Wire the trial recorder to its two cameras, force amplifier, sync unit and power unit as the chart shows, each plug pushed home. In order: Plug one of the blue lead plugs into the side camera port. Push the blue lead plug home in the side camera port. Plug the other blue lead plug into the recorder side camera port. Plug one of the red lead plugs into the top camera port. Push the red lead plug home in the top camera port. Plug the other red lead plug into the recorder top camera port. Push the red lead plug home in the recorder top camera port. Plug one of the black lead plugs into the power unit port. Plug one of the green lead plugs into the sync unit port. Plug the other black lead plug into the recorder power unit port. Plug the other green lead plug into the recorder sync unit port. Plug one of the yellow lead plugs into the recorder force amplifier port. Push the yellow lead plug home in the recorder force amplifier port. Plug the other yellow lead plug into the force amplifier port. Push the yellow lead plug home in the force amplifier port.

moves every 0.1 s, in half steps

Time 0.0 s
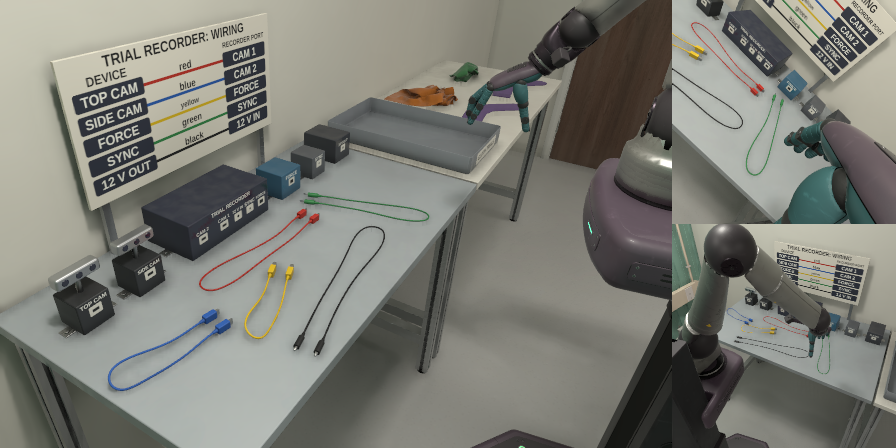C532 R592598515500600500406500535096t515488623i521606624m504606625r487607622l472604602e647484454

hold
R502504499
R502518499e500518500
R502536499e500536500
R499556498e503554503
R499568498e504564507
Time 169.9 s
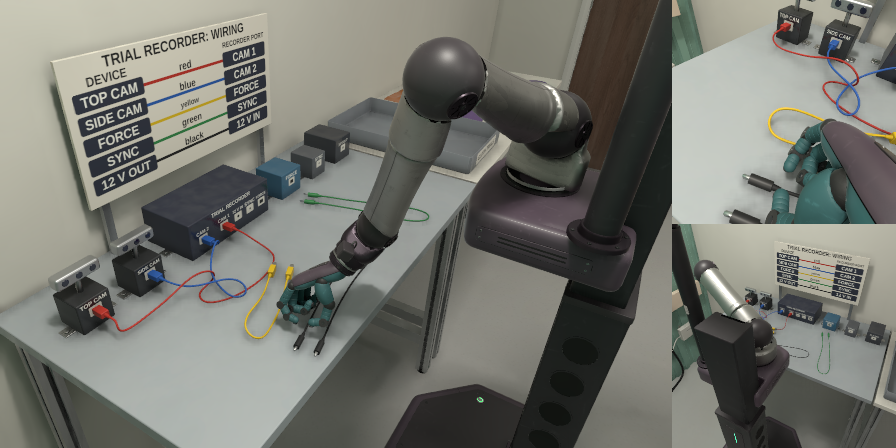C532 R489669426491589455406507532009t517530606i518564608m506544574r490540566l479539560e535544408

R489526471493502479500
R492528478
R495528486497500490500
R501520493
hold
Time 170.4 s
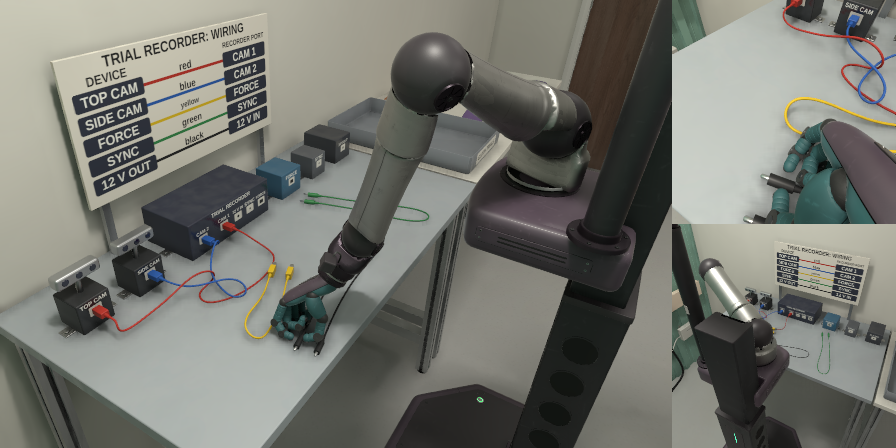C532 R488674422500588452407517532009t517530606i518564608m506544574r490540566l479539560e531544412

hold
Rt500504500i500495500
hold
Rt500504500i500495500
R503500500i500495500
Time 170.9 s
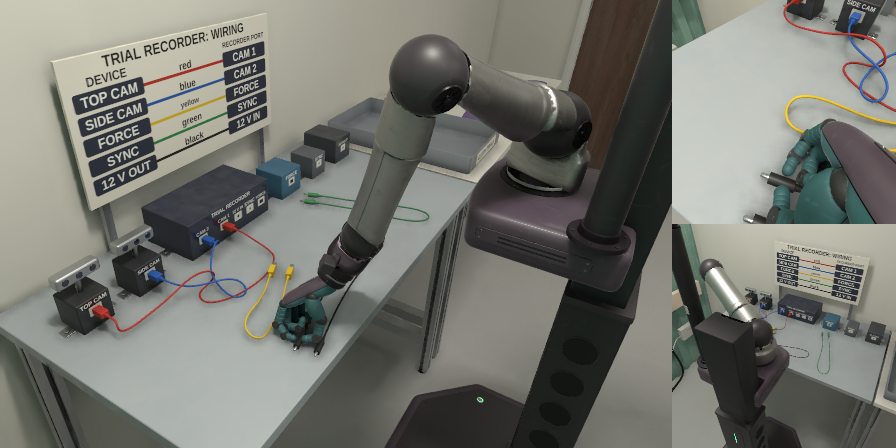C532 R488675422500588452407517532003t517533607i518560608m506544574r490540566l479539560e531545412

Rt500502500i500495500
Rt500501500i501495500
Rt500500499i500499499m500500499
Rt501503497i501496497m500500497r500500498l500500498
Rt501507495i501494495r500500497l501500497
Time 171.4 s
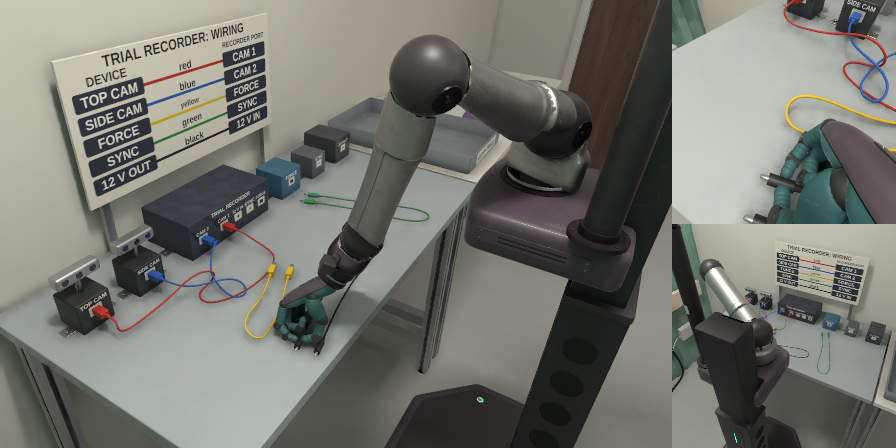C532 R488675422500588452407517532001t517534606i519556608m506544573r490540565l479539559e531545412

Rm500500497
Rt500506497i501494497m500500497r500500497l501501497
Rt500503499i501496499m500500497r500500497
Rm500500497l500500498
Ri501496498m500500497r500500497l500500498
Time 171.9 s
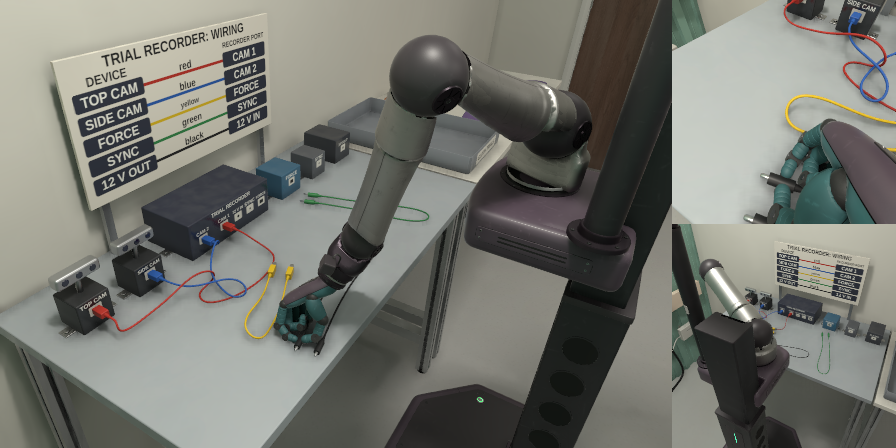C532 R488675422500588452407517532001t518534606i519556608m507544569r490540561l479540555e531545412

Rm500500497l500500498
hold
Rm500501498r500501499l500501499
Rt500504498i500495497l500501499
Rt501507497i501493496r500501499e489490524
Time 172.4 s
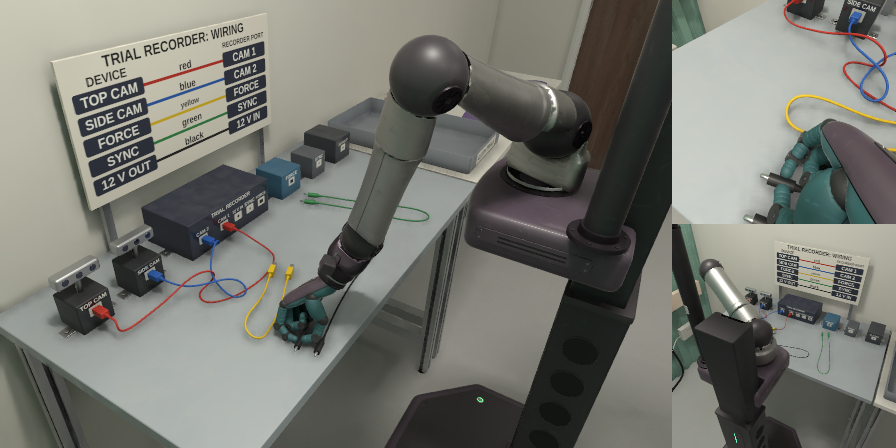C532 R488675422500588452407517532001t518534606i519556608m507545565r490541558l478541553e531545412

Rt501508496i502492495m500500498r500501499l500501499e475480554
Rr500501498l500501499e463472586
Re460472600
Rt500509496r499501499l500500499e461476609
Re465482610
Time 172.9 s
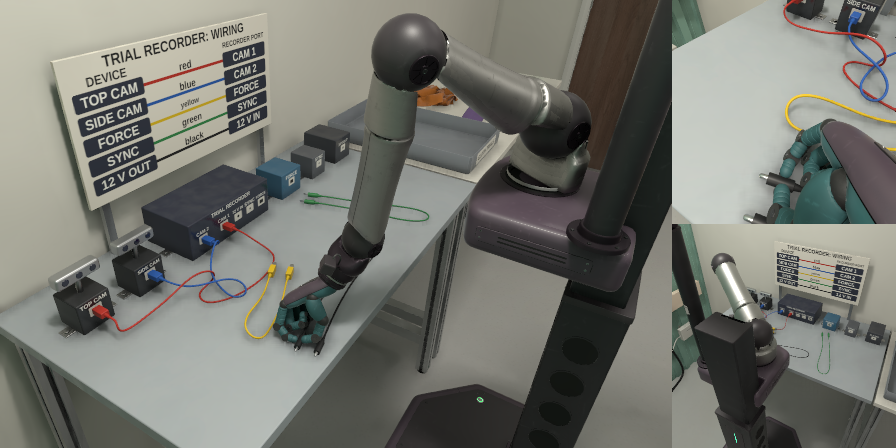C532 R488675422500588452407517532001t518534606i520556608m507545563r490542557l478542551e525540426

Re468488609
Re472496607
R502496501e479496595
R502490501e489494565
R502484501e500488536
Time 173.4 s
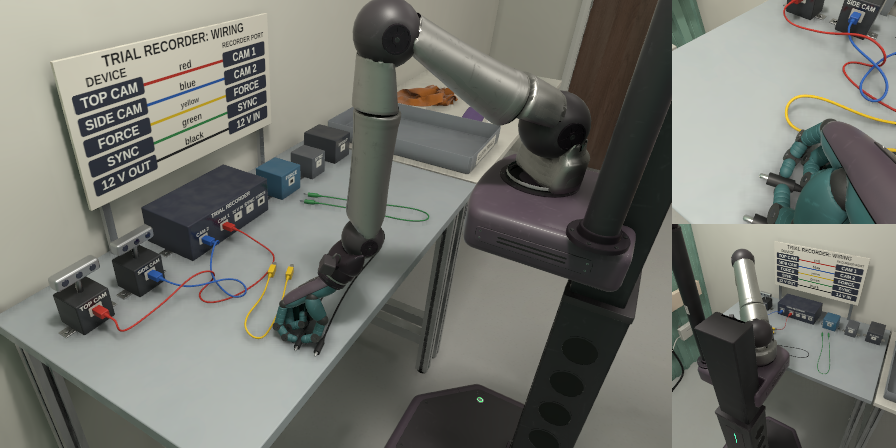C532 R488675422500588452407517532001t518534606i520556608m507545563r490542556l478542551e520539445

R503478500e506482515
R507472508500502500500e511476511
R516464528
R528458558500508500500
R539454589498518499500
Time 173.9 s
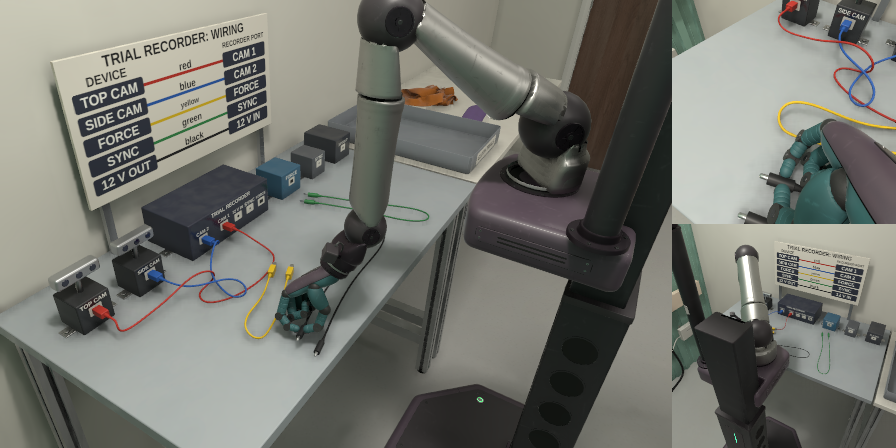C532 R490669425499588452407517533001t518534606i520556608m507545563r490542556l478542551e522533450

R546454613498528496500
R548456627499536494500
R546462633499538494500
R544466639498540493500e533462574
R541472642497540495500t501508496i500491496r500501499e534468580
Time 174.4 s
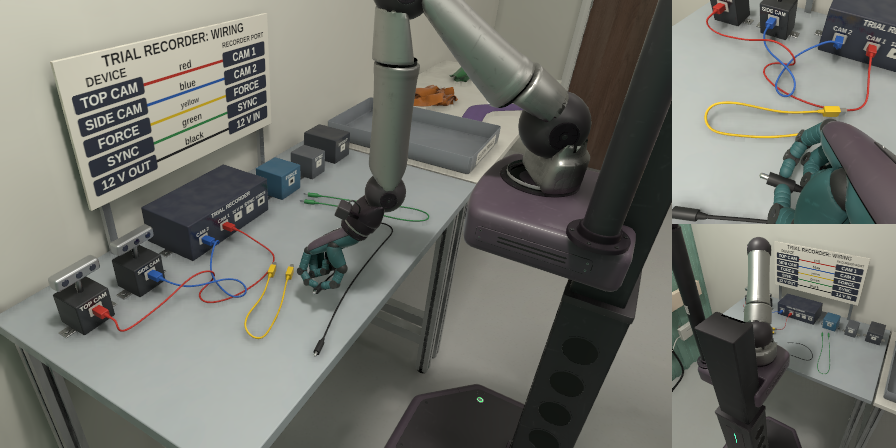C532 R498662449492588453417520552001t517534606i520556608m507545563r490542556l478542551e528524464

R540476643497542495500t502508496e536472581
R540480643497542495500
R537482644497542495500t502509496
R537484644497542495500
R536486645497542495500
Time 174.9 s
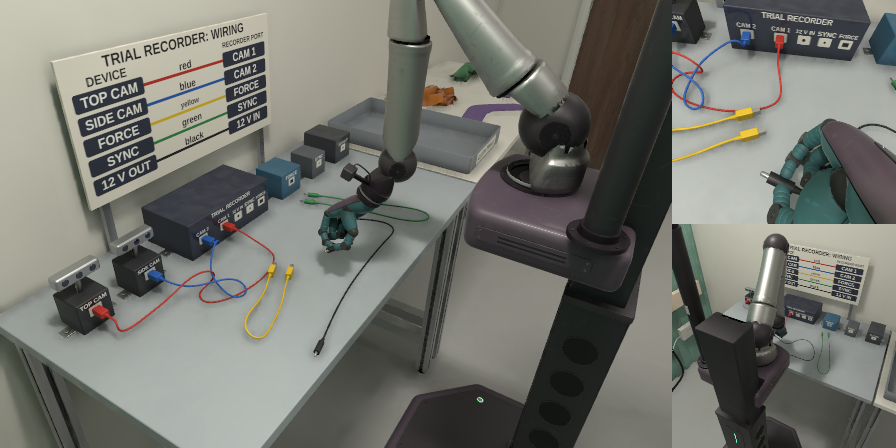C532 R503658474483587454434524571001t518534607i518556609m507545563r490543556l478542551e536520481

R536488645497542495500
R533488646497542495500
R532490644497542495500
R531492646497542495500
R531494646495542496500
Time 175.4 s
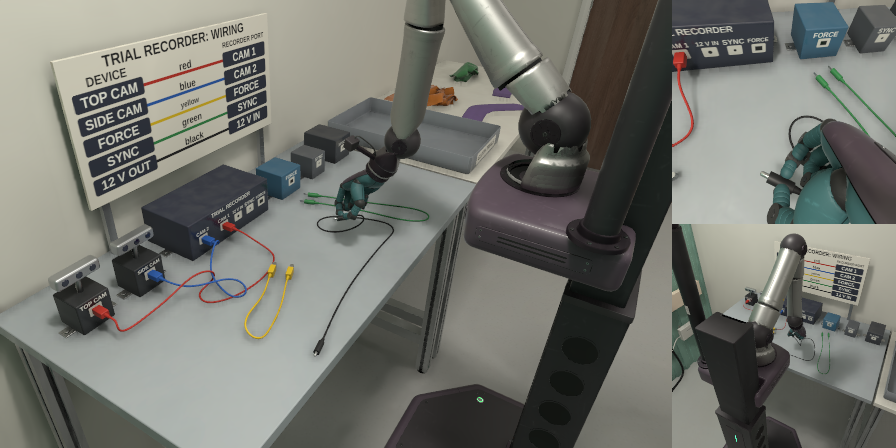C532 R510656505472587458460529587001t518534607i518556609m507545563r490543556l478542551e546517497

R531496646495542496500
R531496646495542496500
R528498646497542498500
R526498645497542498500
R526500645496542499500
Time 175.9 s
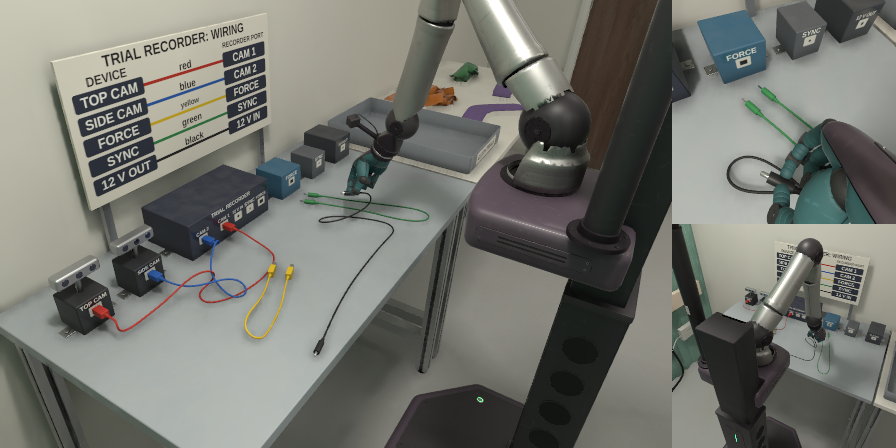C532 R514655534463586465486532594001t518534607i518556609m507545563r490543556l478542551e557518510

R525502644494542498500
R523504645494542498500
R523504645494542498500
R522506644496542499500
R522508644496542499500
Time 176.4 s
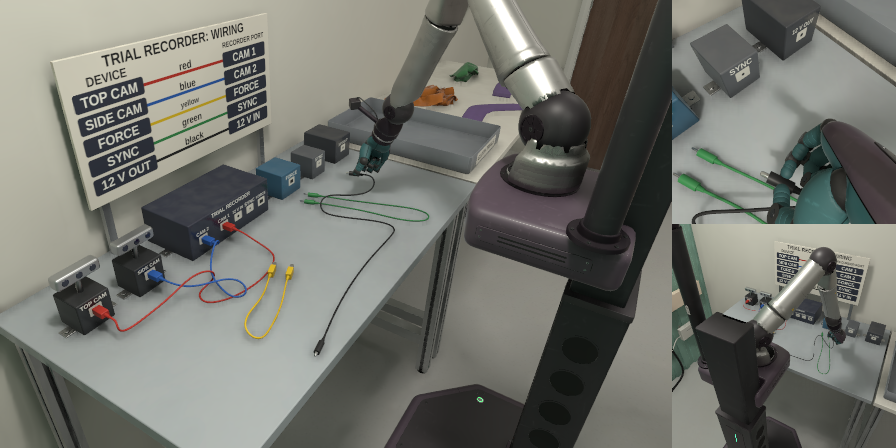C532 R518656559456585471510536593001t518534607i518556609m507545563r490543556l478542551e565524520

R520510643494542501500
R519512644494542501500e515558550
R516512645494540501500
R515516644494540501500
R510520643496540499500
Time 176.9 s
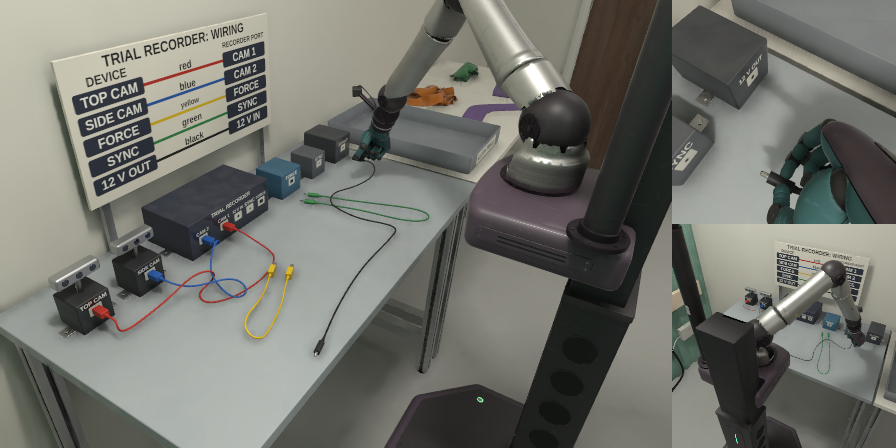C532 R521659591449584482537541584001t518534607i518556609m507545563r490543556l478542551e568535530

R506524635497536500500t500509495i502491493
R502526624497528500500t500508496i502491494
R499526606t500510495i502490493
R496526583t501510495i502490494m500501499
R494522556502504501500t501508496i502491495
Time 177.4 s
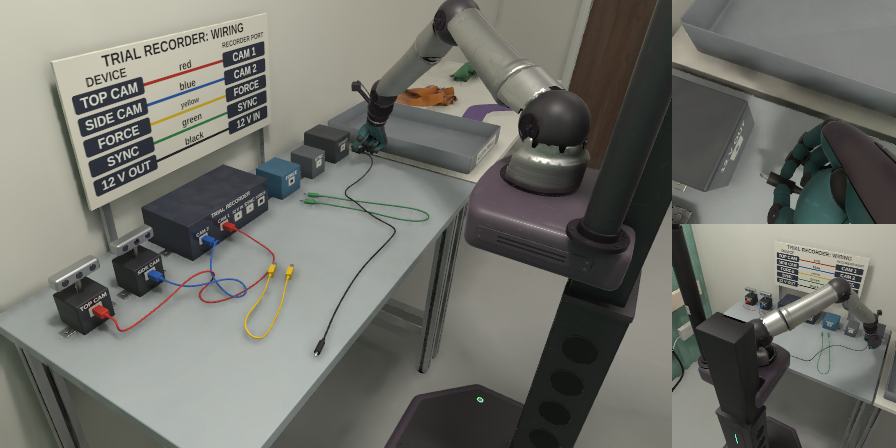C532 R521664615446584489551543575001t518534607i518556608m507545563r490543556l478542551e567553538

R495514532
hold
hold
hold
R500498497
R500498497
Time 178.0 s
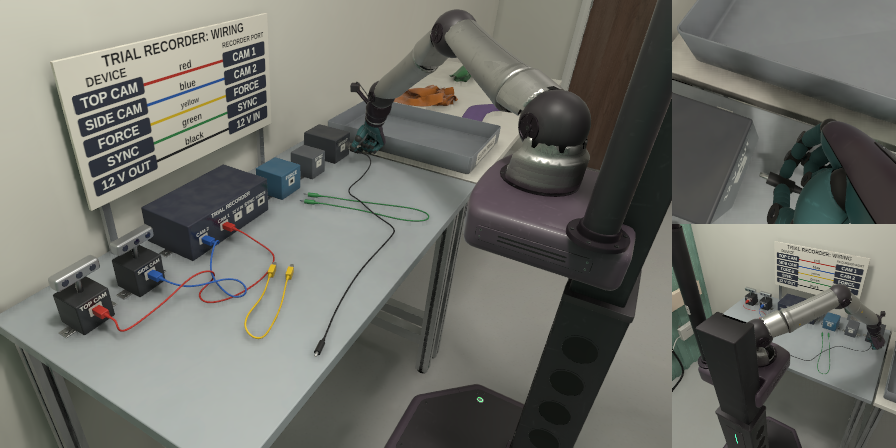C532 R521666619446583490551542575001t518534607i519556609m507546562r490543556l478542551e567558539

hold
hold
R498496496
hold
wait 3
R496500502498498496500
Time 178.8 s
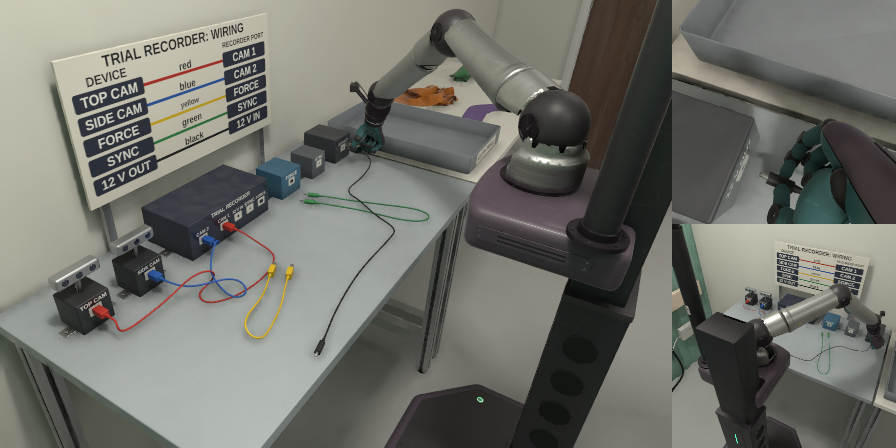C532 R520666619446583490551542575001t518534607i519556609m507546562r490543556l478542551e567558539

R488500506495496491500
R483500509493496489500
R483500509491496488500
R489498507
hold
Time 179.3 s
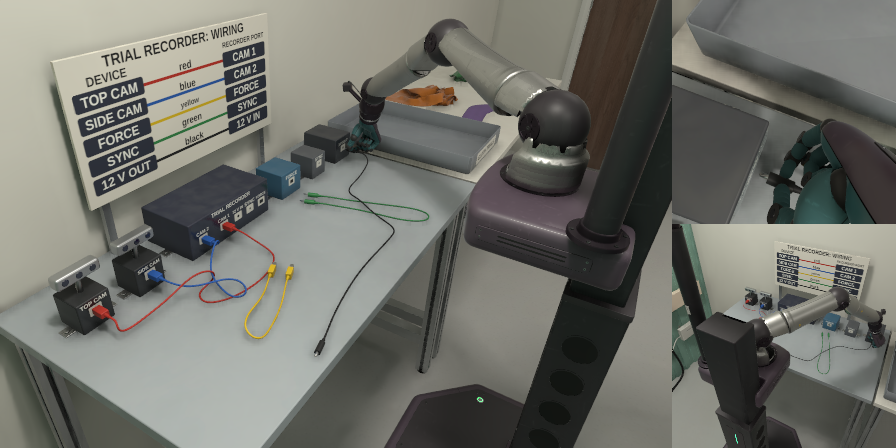C532 R518666621451586486552542574001t518534607i519556609m507546562r490543556l478542551e564563539

R498498499
hold
hold
R498498499
R497498500
hold
